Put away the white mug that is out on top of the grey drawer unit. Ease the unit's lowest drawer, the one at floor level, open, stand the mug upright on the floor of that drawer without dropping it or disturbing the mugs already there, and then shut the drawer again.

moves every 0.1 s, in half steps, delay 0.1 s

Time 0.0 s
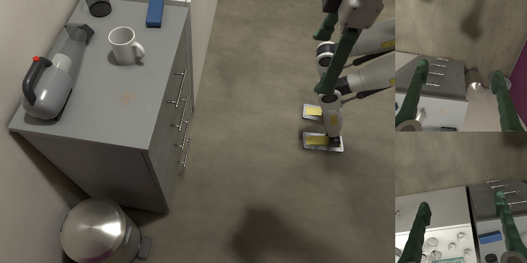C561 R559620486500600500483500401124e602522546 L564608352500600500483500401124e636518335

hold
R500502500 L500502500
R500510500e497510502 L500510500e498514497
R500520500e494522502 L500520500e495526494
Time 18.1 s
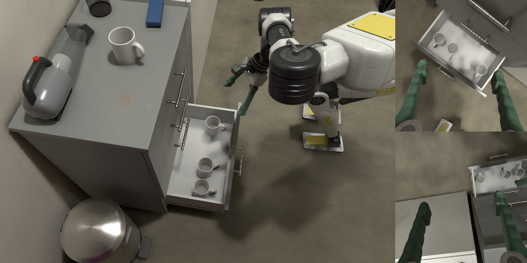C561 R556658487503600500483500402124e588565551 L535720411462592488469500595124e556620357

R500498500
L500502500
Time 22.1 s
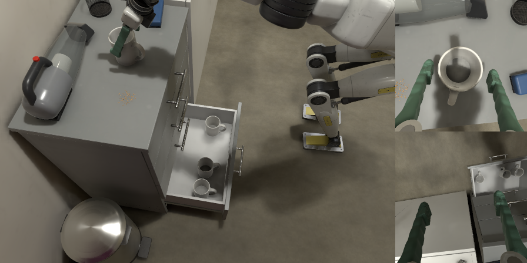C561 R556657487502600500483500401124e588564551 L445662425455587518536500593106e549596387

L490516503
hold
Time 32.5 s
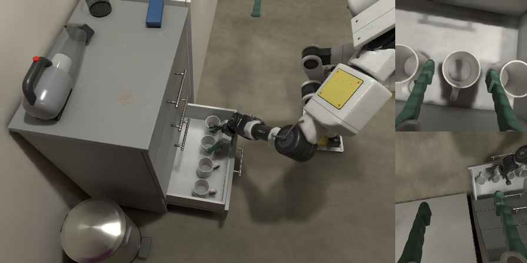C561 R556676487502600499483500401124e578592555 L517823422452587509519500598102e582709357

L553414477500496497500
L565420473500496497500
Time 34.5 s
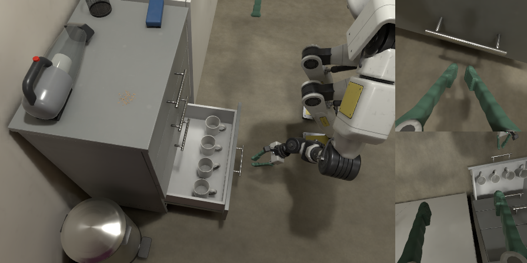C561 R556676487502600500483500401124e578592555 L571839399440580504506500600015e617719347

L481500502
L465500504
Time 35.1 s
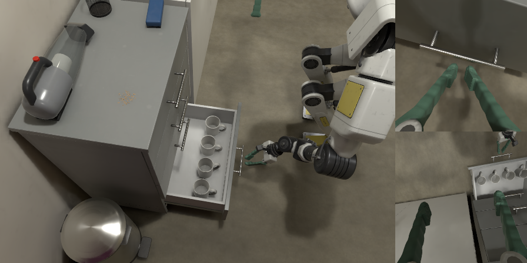C561 R556676487502600500483500401124e578592555 L560839400440580503505500600014e612718348

L441500508
L423500512501500507500
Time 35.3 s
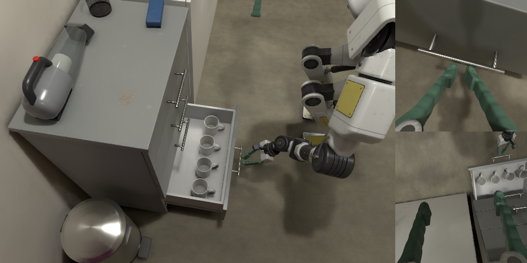C561 R557676487502600500483500401124e578592555 L555839401439579503506500600014e611719349

L413498512501498507500e463506524
L413498512501498507500
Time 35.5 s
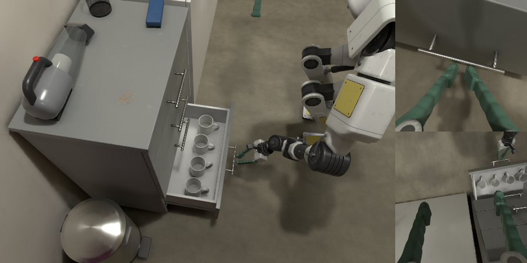C561 R556676487502600500483500401124e578592555 L547839403437578503505500600014e607720352

L411496513501500507500
L411496513502500509500
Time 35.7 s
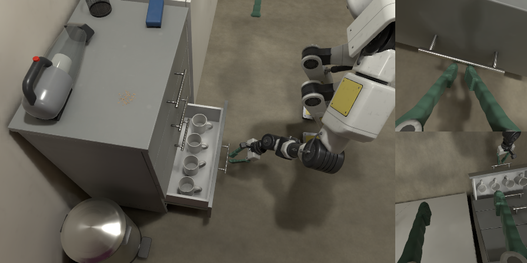C561 R556676487502600500483500401124e578592555 L538839404435576503506500600015e604720355

L411496513502500509500
L410496514501498507500
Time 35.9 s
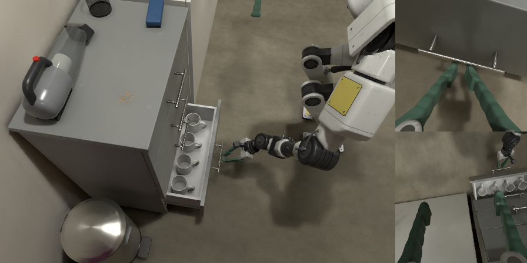C561 R556676487502600500483500401124e578592555 L529839406433574504506500600014e601721358

L410496511501498507500
L411496513502500509500
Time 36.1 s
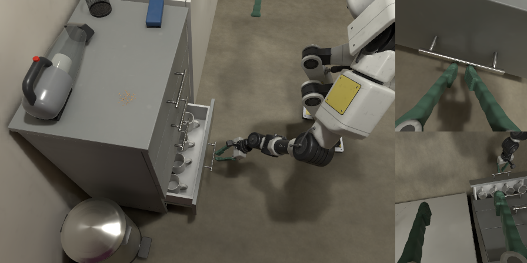C561 R556676487502600500483500401124e578592555 L520839407432573504505500600015e598722362

L411496513500500510500
L413496512
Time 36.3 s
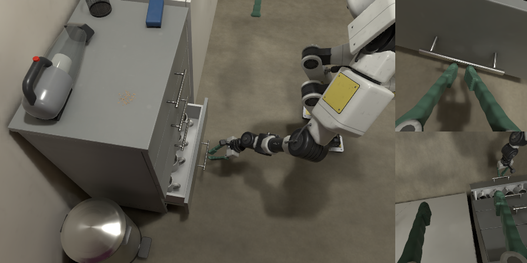C561 R556676487502600500483500401124e578592555 L512839408429570504506500600014e595723367

L419496513501498507500
L427496511501500507500
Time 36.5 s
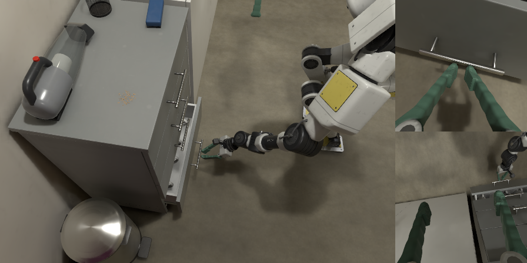C561 R556676487502600500483500401124e578592555 L503839410427569504505500600015e592724373

L446498509501500504500
L459498506
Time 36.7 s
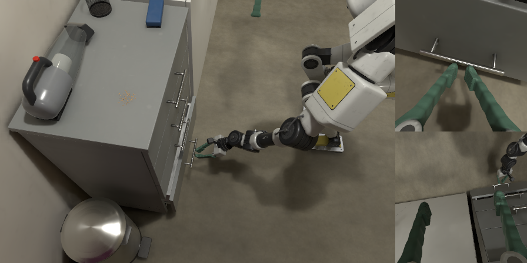C561 R556676487502600500483500401124e578592555 L497838411426567504506500600015e589724378

L471500505
L477500503
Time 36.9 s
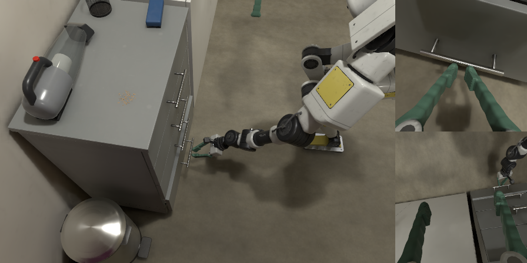C561 R556676487502600500483500401124e578592555 L493838411426567504505500600015e588724381

L482502503
L484502502
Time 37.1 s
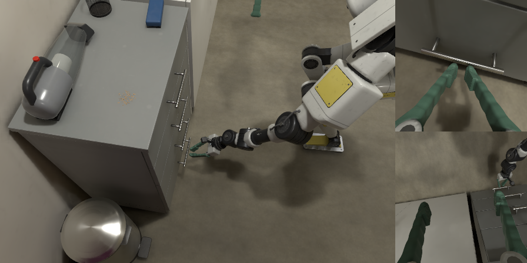C561 R556676487502600500483500401124e578592555 L491838412426567504505500600015e587724383

L488500501
hold
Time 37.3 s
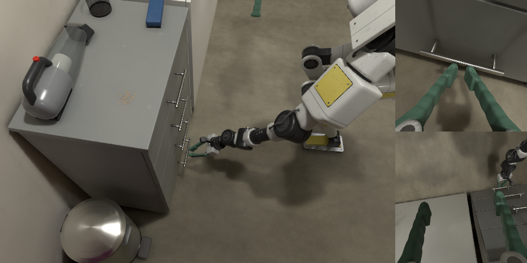C561 R557676487502600500483500401124e578592555 L491838412426567504506500600014e586724384

hold
L513500497
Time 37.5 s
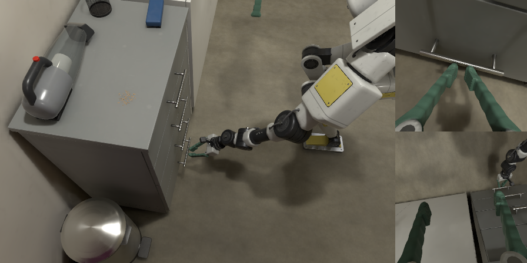C561 R556676487502600500483500401124e578592555 L491838412426567505506500600014e586724383

L538496493498498501540
L563484489498500501540
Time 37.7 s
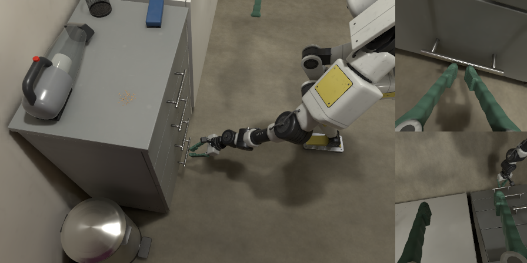C561 R556676487502600500483500401124e578592555 L494838411426567504505500600015e588724380

L571466488500500500540
L570458489500500500540
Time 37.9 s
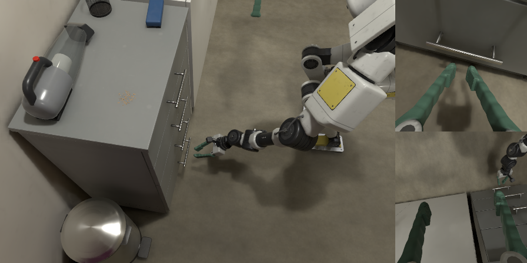C561 R556676487502600499483500401124e578592555 L502835410426567504505500600034e591723370

L567456491500500500540e521474426
L557462491501500502540
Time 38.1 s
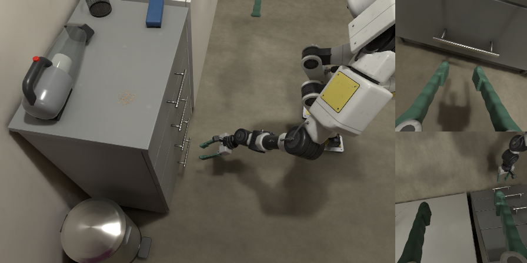C561 R556676487502600499483500401124e578592555 L509830409426567503505500600062e594720362

R500500500 L539472492501500502540
L523484497500500500540
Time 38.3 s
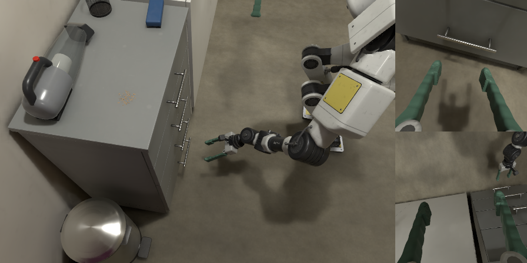C561 R556676487502600500483500401124e578592555 L514827408426567504505500600091e595718358

L509494498500500500533
L503500500
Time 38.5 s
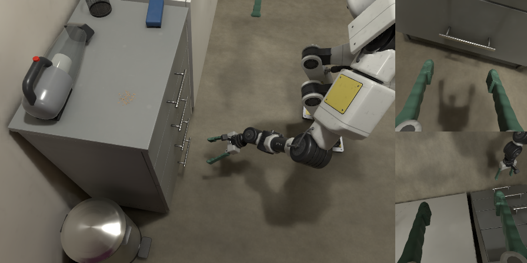C561 R556676487502600500483500401124e578592555 L515826408426567504505500600119e596718357

hold
hold
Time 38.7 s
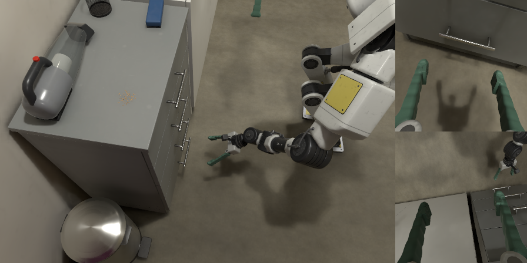C561 R556676487502600500483500401124e578592555 L515826408426567504505500600124e596718357

hold
hold
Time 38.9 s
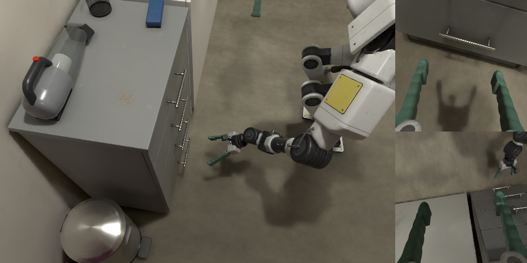C561 R556676487502600500483500401124e578592555 L515826408426567504505500600124e596718357

hold
hold
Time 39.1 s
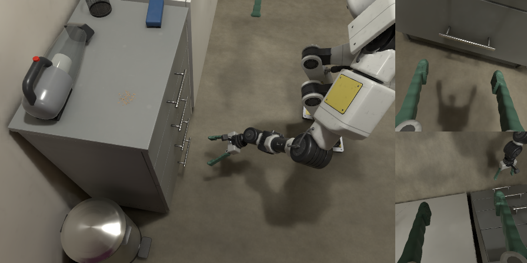C561 R556676487502600500483500401124e578592555 L515826408426567504505500600124e596718357

hold
hold
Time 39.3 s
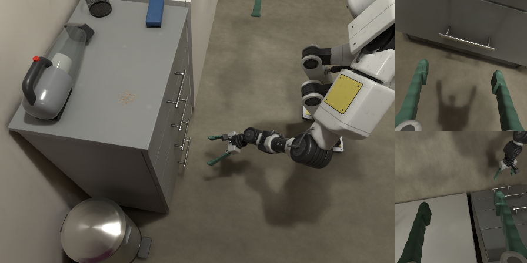C561 R556676487502600500483500401124e578592555 L515826408426567504505500600124e596718357

done
